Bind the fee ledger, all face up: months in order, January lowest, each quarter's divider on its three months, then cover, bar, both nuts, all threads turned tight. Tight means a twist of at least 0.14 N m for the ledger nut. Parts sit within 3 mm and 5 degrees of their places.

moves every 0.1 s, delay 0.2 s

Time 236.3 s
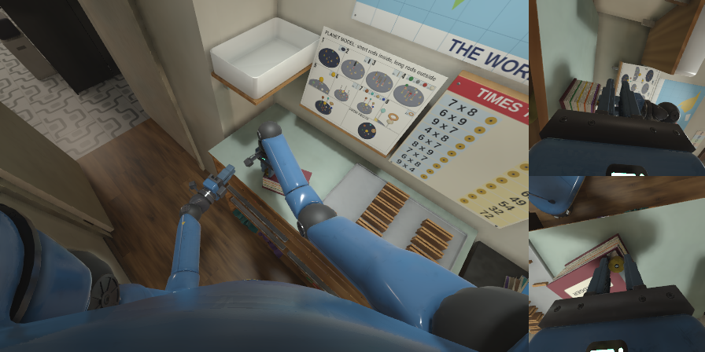C559 R505689370500600500427500568027e535631296 L470680370556500583499400500014e450653247

R500500499500515499500
R500500499500511500500
hold
hold
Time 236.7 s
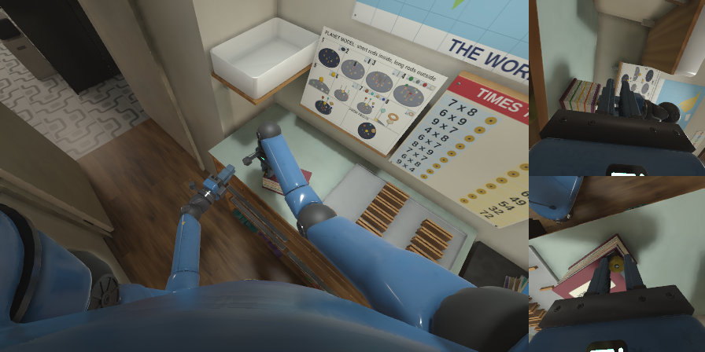C559 R505689370500600500437500578027e535631296 L470680370556500583499400500014e450653247

R501500500500507500500
R501500500500514500500
R501500500500511500500
hold
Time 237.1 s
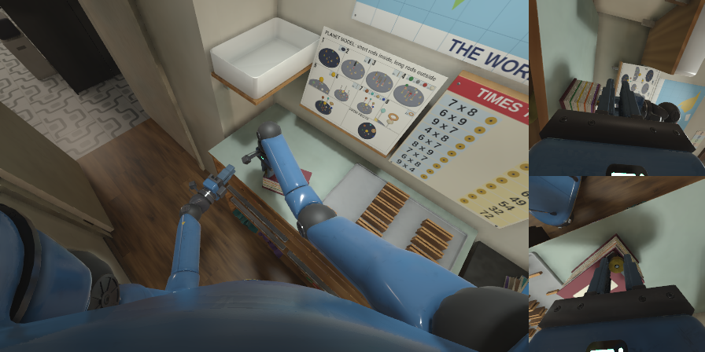C559 R505689370500600500443500582027e535631296 L470680370556500583499400500014e450653247

hold
R500500499500501500510
hold
hold
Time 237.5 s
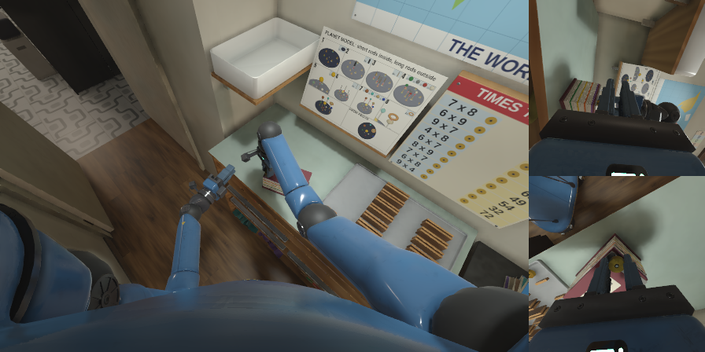C559 R505689370500600500448500585026e535631296 L470680370556500583499400500014e450653247

R500499500
R500499500500501500500
hold
hold
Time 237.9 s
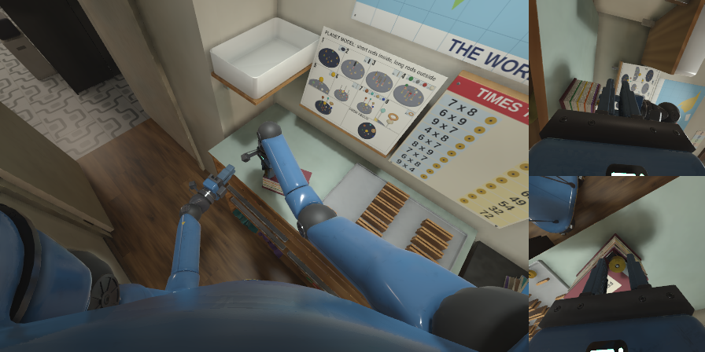C559 R505689370500600500449500586036e535631296 L470680370556500583499400500014e450653247

R500494500
R500489500500498500500
R501484498500492500500
R504482496500484500500
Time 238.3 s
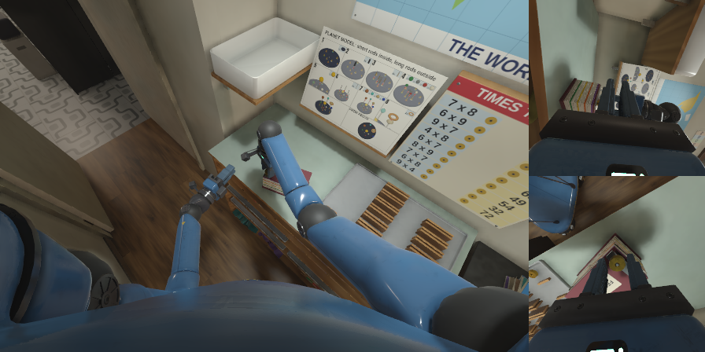C559 R505687370500600500448500585036e535631296 L470680370556500583499400500014e450653247

R508486493500472500500
R511493490500462500506
R513499487499457500500
R515502485499455500500
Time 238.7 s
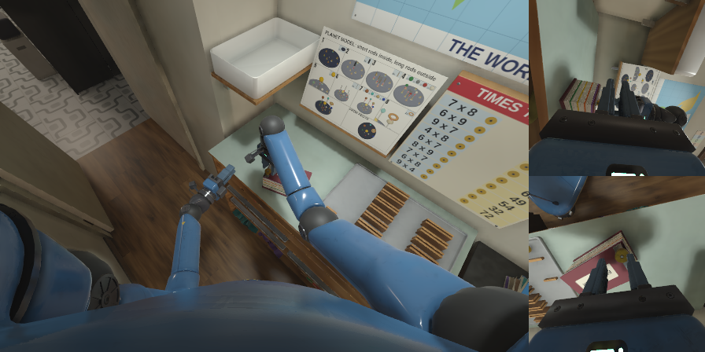C559 R508681368500600500424500565036e536633294 L470680370556500583499400500014e450653247

R517504482500455500500
R518506480500455500500
R519507478500455500500
R519507478500455500500
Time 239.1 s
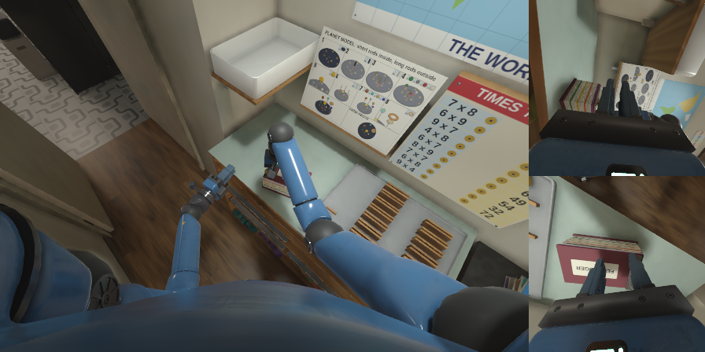C559 R516683360500600500400500493042e541640286 L470680370556500583499400500014e450653247

R520508476500455500500
R520510475500456500500
R520511474500456500500
R521511473500455500500
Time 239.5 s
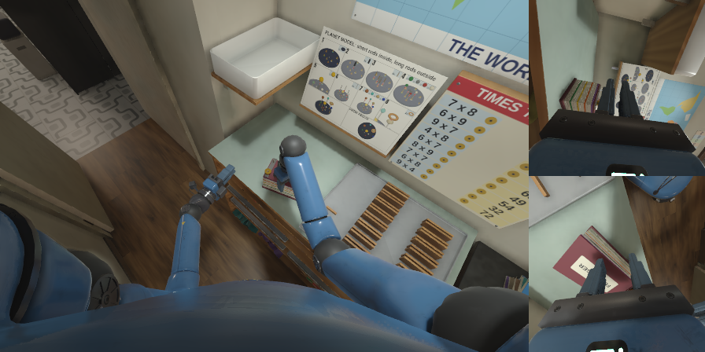C559 R524686351500600500421500438042e546645277 L470680370556500583499400500014e450653247

R522511471500455499500
R522512469500455499500
R523514469500455500500
R524516468500455500500
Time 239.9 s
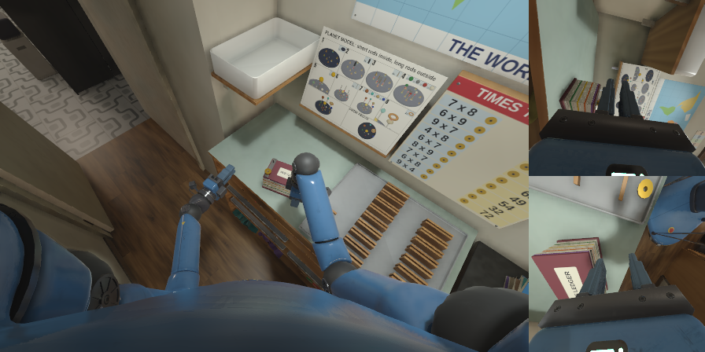C559 R533691338500600500478500402042e551650264 L470680370556500583499400500014e450653247

R525518465499456500500
R525520464500457500500
R522523469500464500500
R517523477500474499500
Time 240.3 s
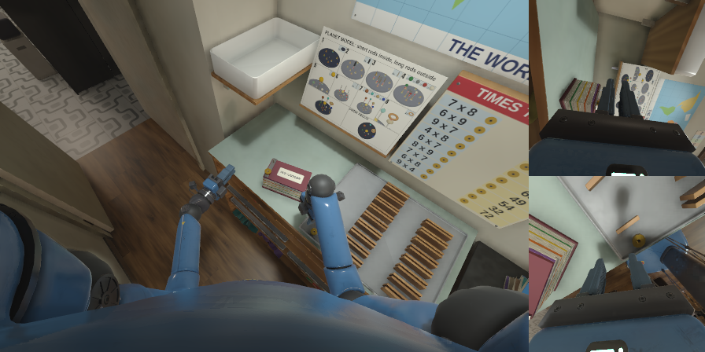C559 R545699321499600500551500414042e556653243 L470680370556500583499400500014e450653247

R509518488500486499500
R503512496500495500500
R501506500
R500502500
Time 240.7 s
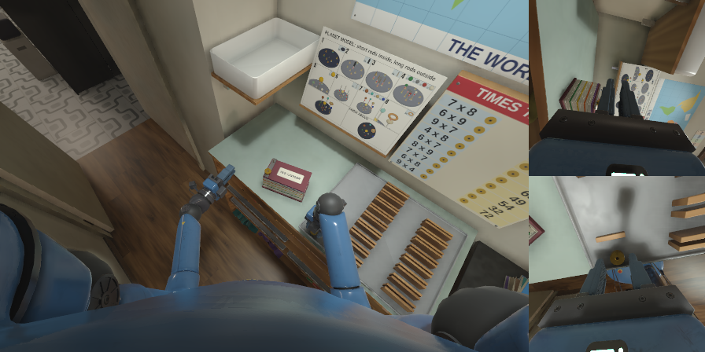C558 R550708315500600500571500430042e557653236 L470680370556500583499400500014e450653247

hold
hold
R501503500
R501506500
R501507500
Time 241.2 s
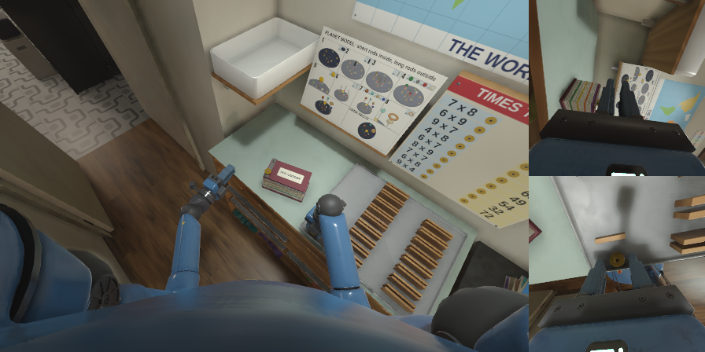C559 R550708315500600500571500430042e557653236 L470680370556500583499400500014e450653247

R500507499
R500506499
R500504500
hold
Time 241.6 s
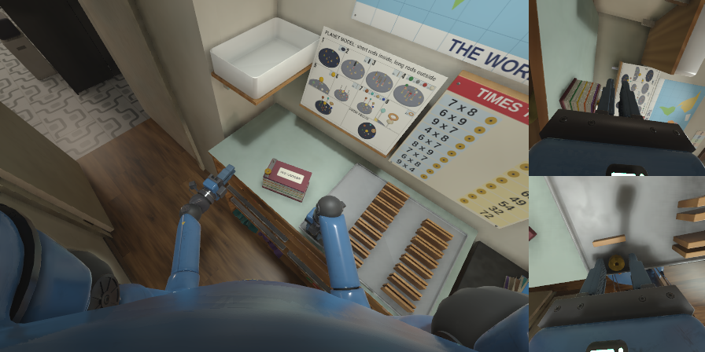C559 R550711315500600500571500430042e557653235 L470680370556500583499400500014e450653247

hold
R500500500500500500460
R500500500500500500460
R500500500500500500460
R500500500500500500462
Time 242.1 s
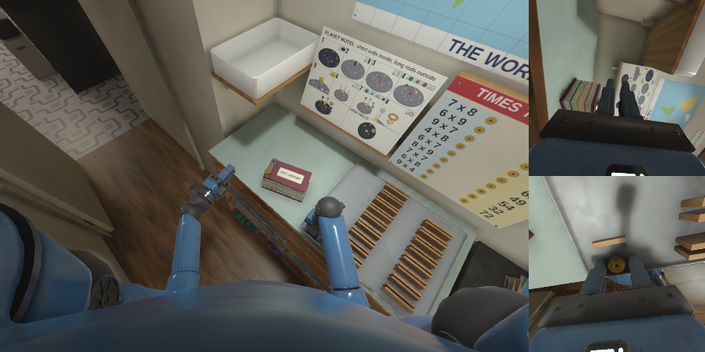C559 R550712315500600500571500430042e557653235 L470680370556500583499400500014e450653247

hold
hold
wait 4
R500494500
R499488501500499500500
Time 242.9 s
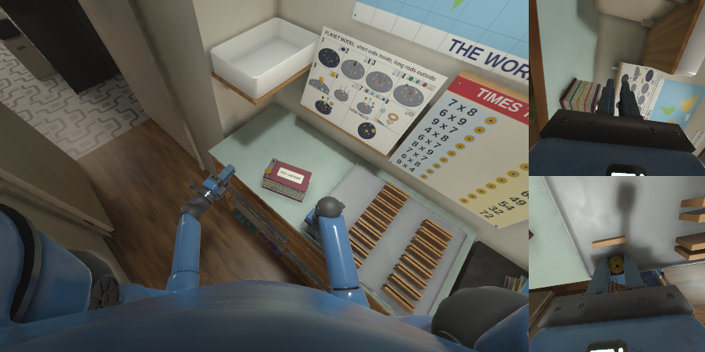C559 R550712315500600500571500430027e557653235 L470680370556500583499400500014e450653247

R496479507500497500500
R493471516500494500500
R487468529500490500500
R481470540500487500500
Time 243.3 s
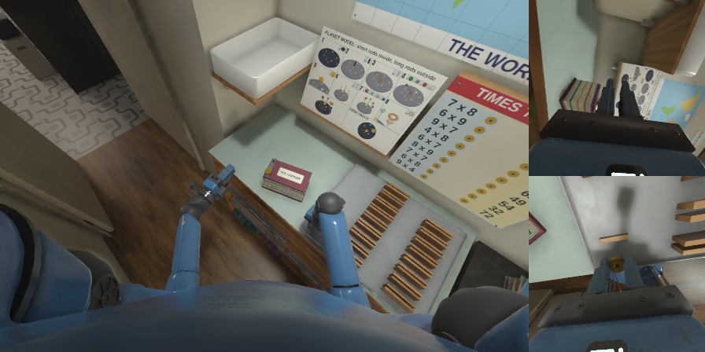C558 R549705317500600500574500432027e557653237 L470680370556500583499400500014e450653247

R477473547500484500500
R475476550500483500500
R473477551500482500500
R472479550500482500500
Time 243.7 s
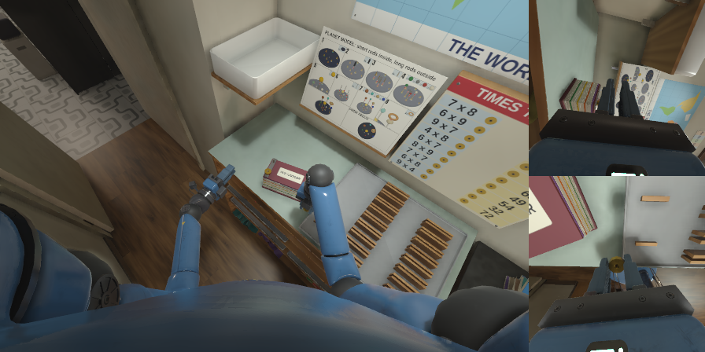C559 R541693335500600500586500450027e554652255 L470680370556500583499400500014e450653247

R471480549501482501500
R470482549501482501500
R468485549500481500500
R467489547500481500500
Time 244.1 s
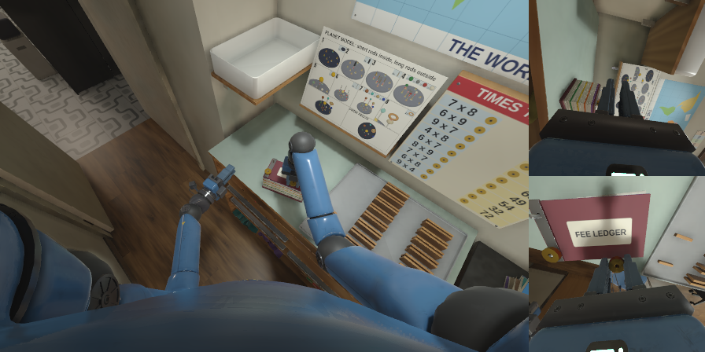C559 R528684357500600500597500475027e548644279 L470680370556500583499400500014e450653247

R470497541501483501500
R477504532501486501500
R486508519501491500500
R494508507
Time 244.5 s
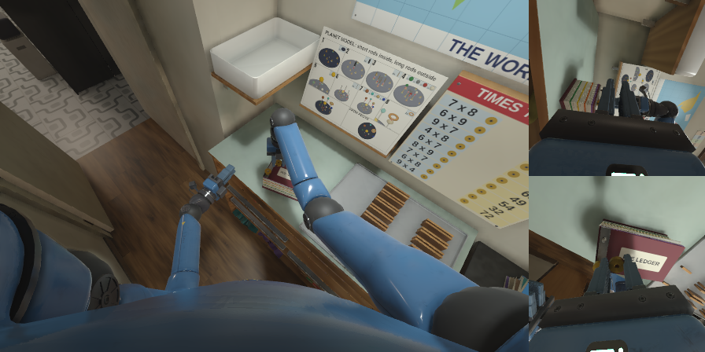C559 R513681378500600499600500505027e538626302 L470680370556500583499400500014e450653246

R499505501
hold
hold
hold
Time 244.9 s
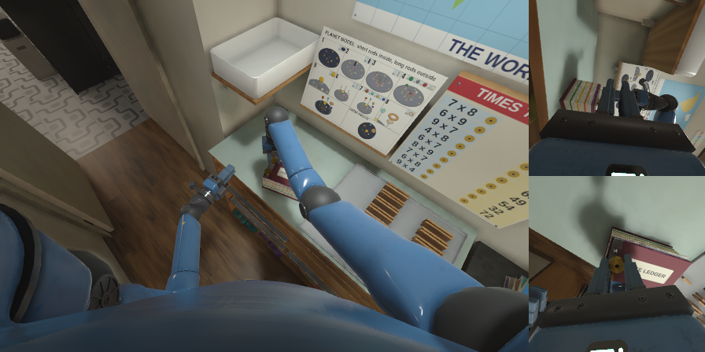C559 R511683380500600500600500508027e536624305 L470680370556500583499400500014e450653247

R500501500
R500501502
R500500504
R500500505
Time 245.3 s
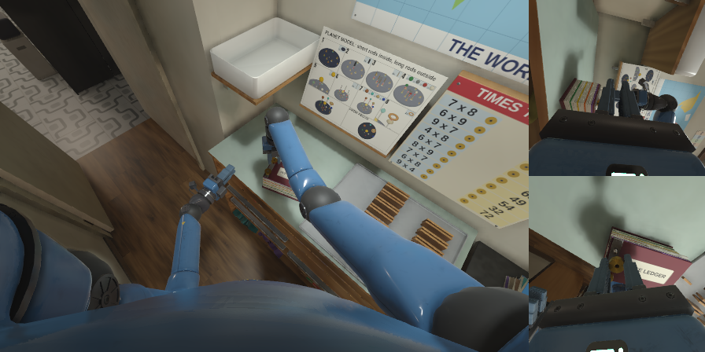C559 R512684380500600500600500508027e536624304 L470680370556500583499400500014e450653247

R500500506
R500501505
R500500505
R500501504
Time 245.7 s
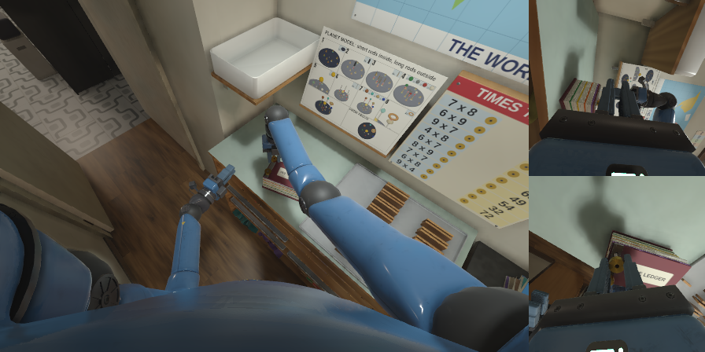C559 R511684383500600500600500508027e536621307 L470680370556500583499400500014e450653247

R500503501
R500504500
R500505500
R500505500
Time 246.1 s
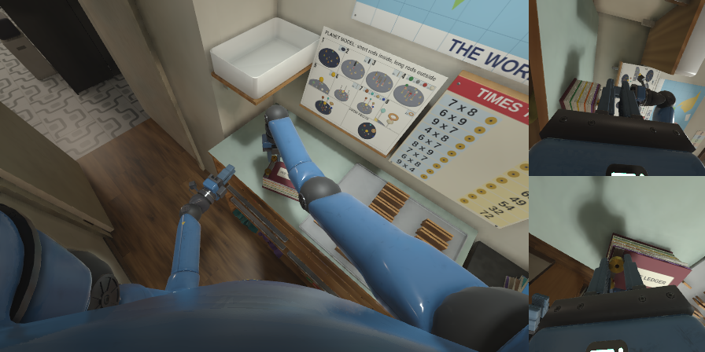C559 R511685384500600500600500508027e535619308 L470680370556500583499400500014e450653247

R500506500
R500505500
hold
R500501500
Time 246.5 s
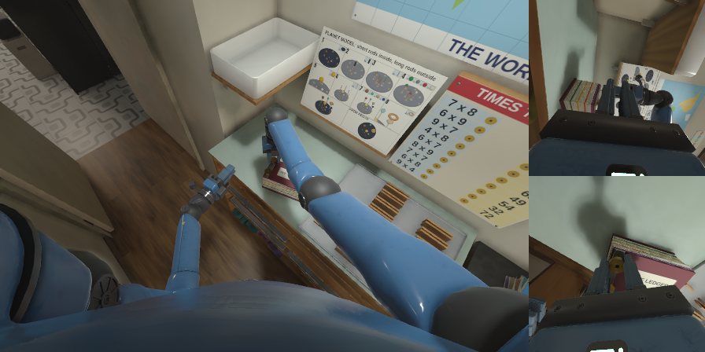C559 R511688384500600500600500508027e535619309 L470680370556500583499400500014e450653247

hold
hold
R500501500500522500500
R500501500500546500500
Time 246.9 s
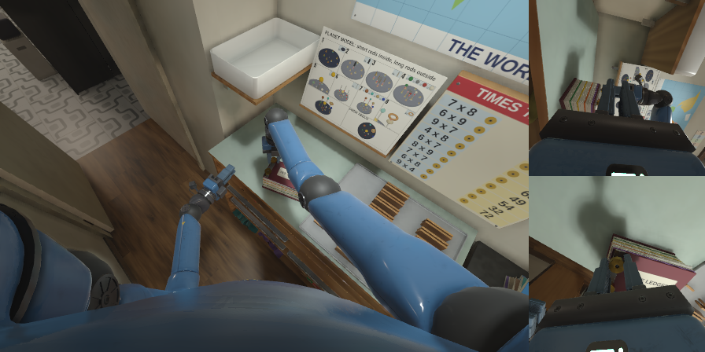C558 R511688384500600500600500508027e535618309 L470680370556500583499400500014e450653247

R500501500500554500500
R500501500500554500500
R500501500500555500500
R500501500500555500500
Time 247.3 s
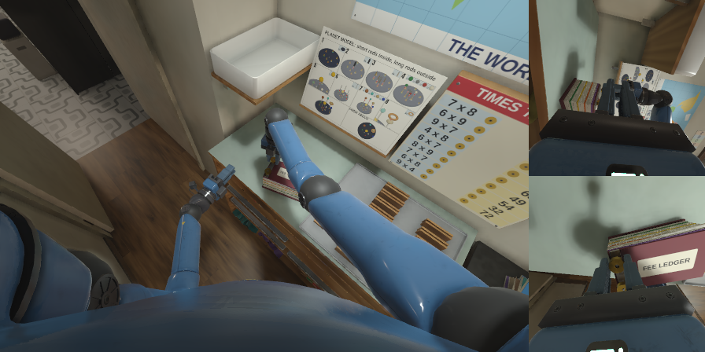C558 R511688384500600500584500446027e535618309 L470680370556500583499400500014e450653247

R500501500500555500500
R500501500500555500500
R500501500500555500500
R500501500500555499500
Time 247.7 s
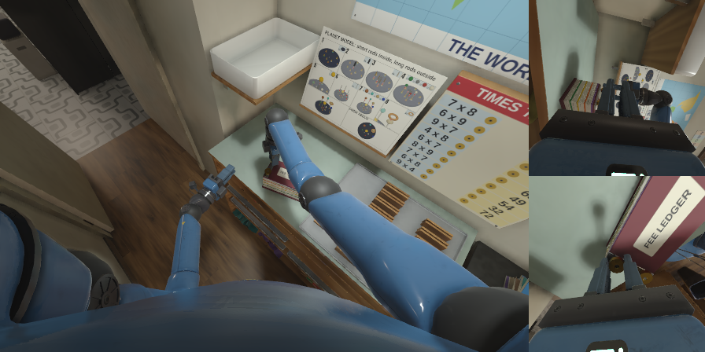C558 R511688384500600500517500402027e535619309 L470680370556500583499400500014e450653247

R500501500500555499500
R500501500500555500500
R500501500500555500500
R500501500500555500500
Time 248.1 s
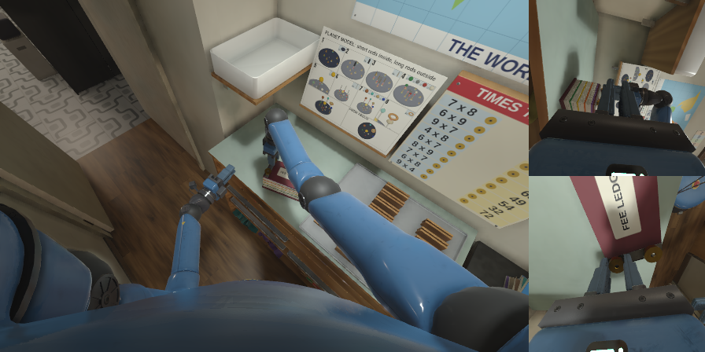C558 R511688384500600500431500427027e535619309 L470680370556500583499400500014e450653247

R500501500500555500500
R500501500500555500500
R500501500500555500500
R500501500500555500500
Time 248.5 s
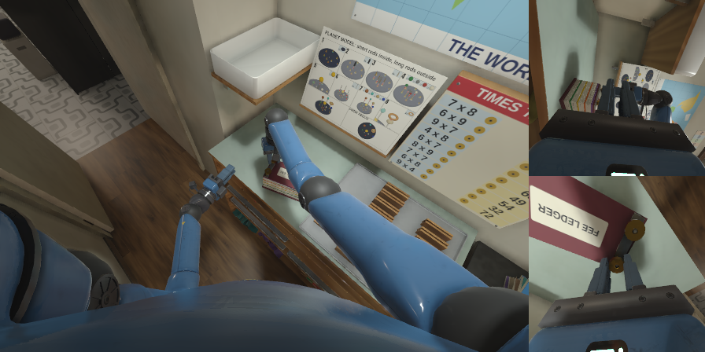C558 R511688384500600500400500501027e535619309 L470680370556500583499400500014e450653247

R501501500500555500500
R501501500500555500500
R501501500500555499500
R501501500500555499500
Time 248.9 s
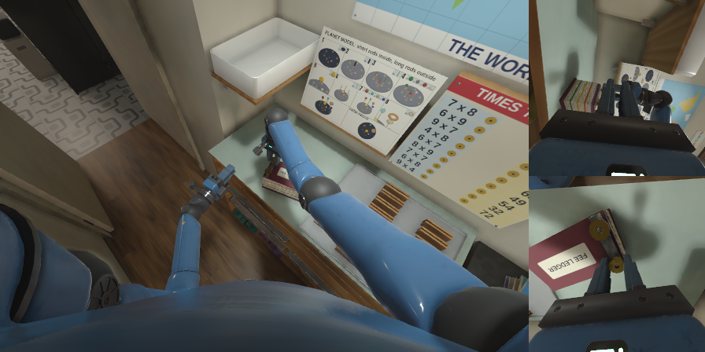C558 R511688384500600500426500567027e535619309 L470680370556500583499400500014e450653247

R501501500500555500500
R501501500500555500500
R501501500500555500500
R501501500500555500500
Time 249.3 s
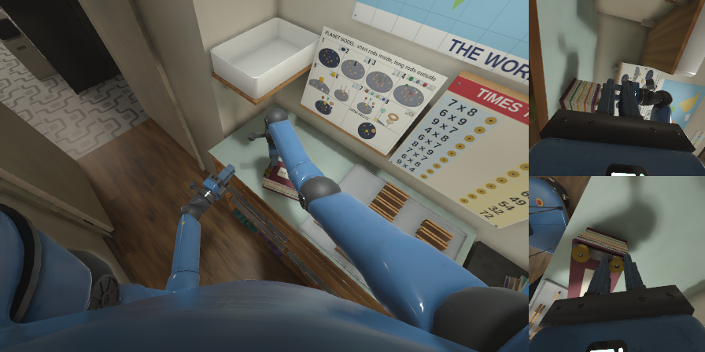C558 R511688384500600500500500600027e535619309 L470680370556500583499400500014e450653247

R501501500500555500500
R501501500500551500510
R501501500500533500509
R501501500500513500500
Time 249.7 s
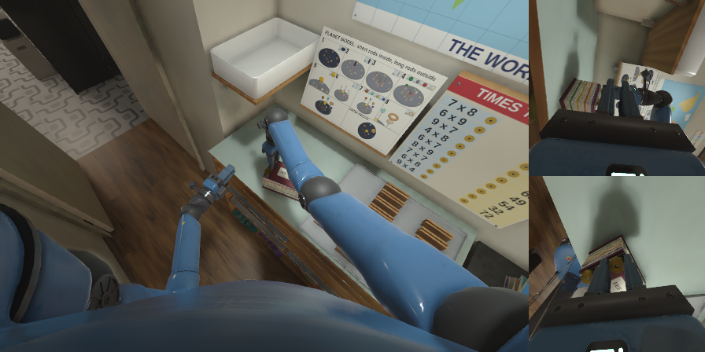C558 R511688384500600500579500561027e535619309 L470680370556500583499400500014e450653247

hold
hold
hold
hold
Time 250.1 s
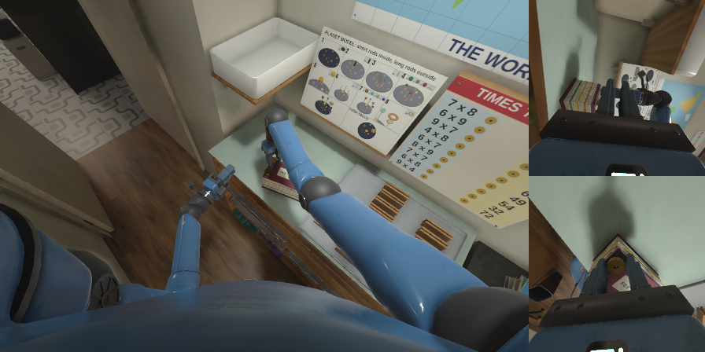C559 R512689384500600500586500552036e536619308 L470680370556500583499400500014e450653247

hold
R500500499500478500500
R500500500500455500500
R500500500500447500500
R500499500500446500500
R500500499500446500500
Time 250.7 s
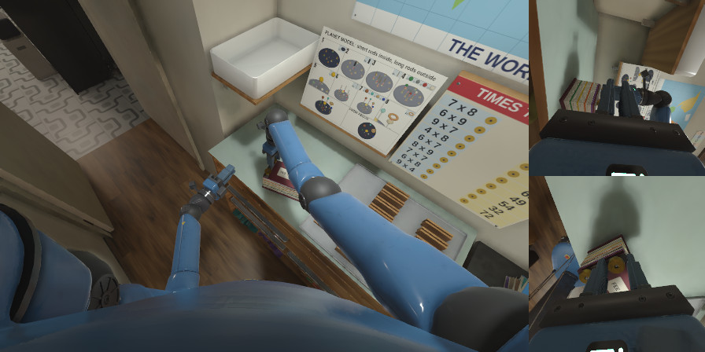C559 R511689384500600500547500588036e535619308 L470680370556500583499400500014e450653247

R500500500500446500500
R500500500500447500500
R500499500500447500500
R500499500500446500500
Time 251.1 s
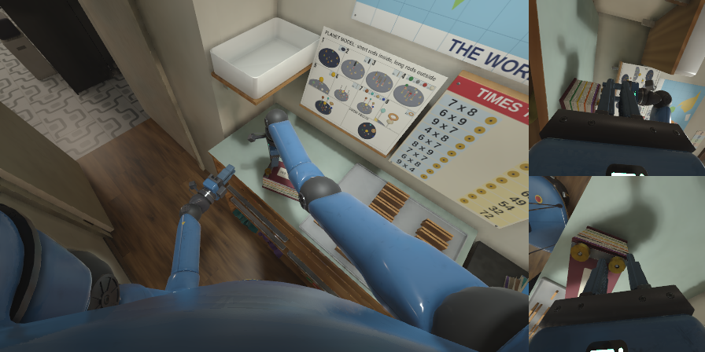C559 R511689384500600500477500597036e535619309 L470680370556500583499400500014e450653247

R500500500500446500500
R500500500500447500500
R500499499500447500500
R500499499500446500500
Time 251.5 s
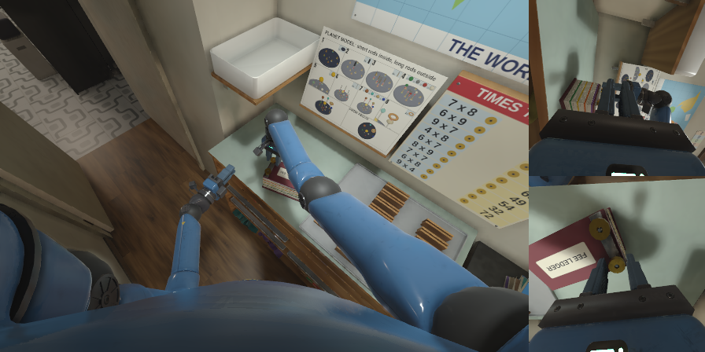C559 R511689384500600500409500541036e535619309 L470680370556500583499400500014e450653247

R500500500499446500500
R500500500499446500500
R500500500500447500500
R500500500500447500500
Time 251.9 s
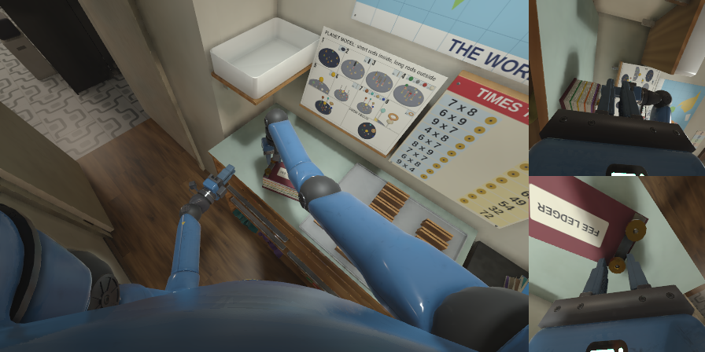C559 R511689384500600500404500470036e535619309 L470680370556500583499400500014e450653247

R500499500500446501500
R500499500500446501500
R500500499500447500500
R500500500500447500500
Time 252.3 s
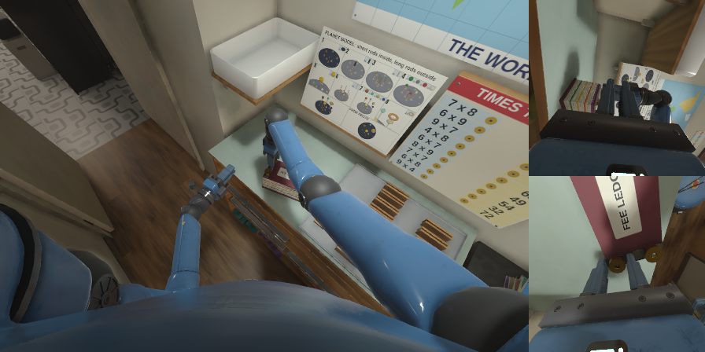C559 R511689384500600499466499406036e535618309 L470680370556500583499400500014e450653247

R500500500500447500500
R500499500501446500500
R500500499500446501500
R500500499500447500500
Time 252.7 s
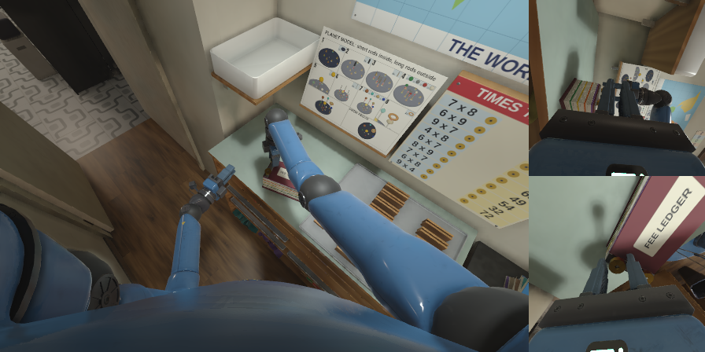C559 R511689384500600500546500411036e535619309 L470680370556500583499400500014e450653247

R500499500500447500500
R500500500500446500500
R500500500500450501465
R500500500500468500500
